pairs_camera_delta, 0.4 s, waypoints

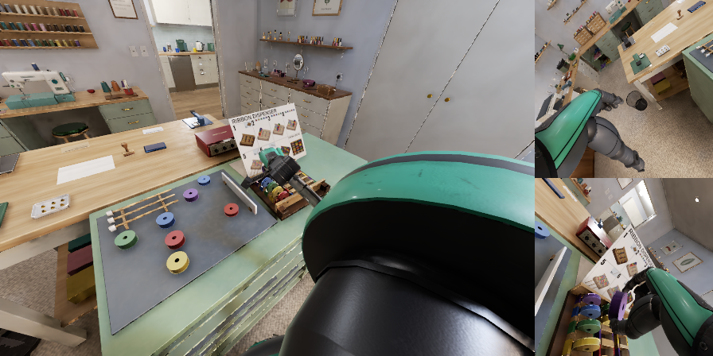R 4 -34 666, 7 35 93, -37 -86 35, 33, tips 15 14 124, 15 78 125, 6 45 63, -10 43 56, -22 41 51. L -568 182 -91, -5 77 63, 74 45 -50, 96, tips 15 12 123, 21 -106 124, 4 -106 125, -13 -107 122, -28 -104 102. Base. Head -48 37. Camera 562, 4 -77 -63

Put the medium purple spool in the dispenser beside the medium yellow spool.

R: position x=+28 y=-20 z=+31 rotation rx=-6.2 ry=+6.8 rz=+30.4 grip=-16 thumb thumb_x=+1 thumb_y=+12 thumb_z=-2 index index_x=+1 index_y=-11 index_z=-2 middle middle_x=+0 middle_y=-1 middle_z=+0 ring ring_x=+0 ring_y=+0 ring_z=+0 little little_x=+1 little_y=-1 little_z=+1 | L: position x=+1 y=+0 z=+0 rotation rx=-0.2 ry=+0.0 rz=-0.2 | base forward=+0 left=+0 turn_left=+0.0
